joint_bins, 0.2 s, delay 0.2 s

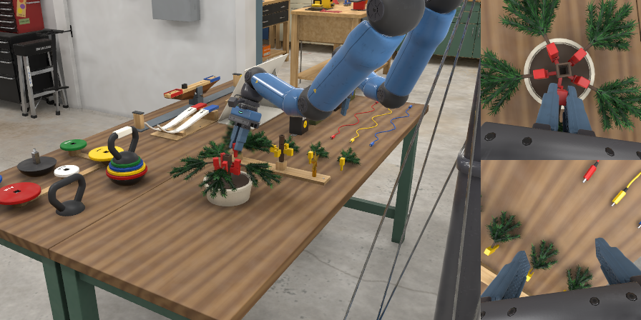R joints 36 21 87 5 -102 -172, 495 -497 160, 13 1 -99, -67 -74 -9, 94. L joints -29 38 58 -24 -101 -80, 601 23 170, 11 39 -91, 96 -27 0, 13. Torso joints 778. Base. Camera -234 1297 763, 50 -77 -39, -84 -54 -1

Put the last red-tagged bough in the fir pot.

128 128 128 128 128 128 255 129 127 127 129 131 129 0 128 128 128 128
